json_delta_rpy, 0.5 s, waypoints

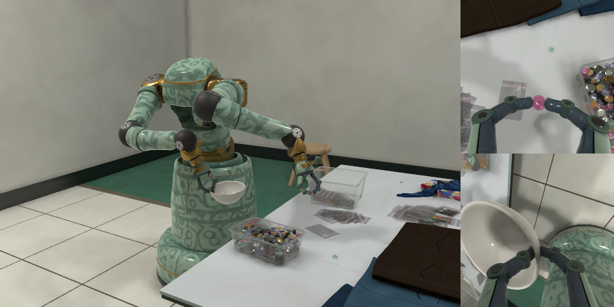R 336 228 99, -22 36 -91, 30 -86 -41, 0, tips 0 -4 94, 0 4 94. L 289 534 126, 21 47 -86, 92 -39 1, 9, tips 0 11 85, 0 -8 85. Camera 1370 959 526, -82 -52 -24, -54 84 -1

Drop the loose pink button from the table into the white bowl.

{"right": {"position": {"x": 0.0, "y": 0.0, "z": 0.6}, "rotation": {"roll": 0.1, "pitch": 0.1, "yaw": 0.0}, "thumb": {"thumb_x": 0.0, "thumb_y": 29.0, "thumb_z": -33.0}, "index": {"index_x": 0.0, "index_y": -35.0, "index_z": -36.0}}, "left": {"position": {"x": -9.7, "y": -116.8, "z": 21.4}, "rotation": {"roll": -11.2, "pitch": 4.9, "yaw": 0.7}, "grip": 0.00, "thumb": {"thumb_x": 0.0, "thumb_y": -3.0, "thumb_z": -2.0}, "index": {"index_x": 0.0, "index_y": 5.0, "index_z": -3.0}}}
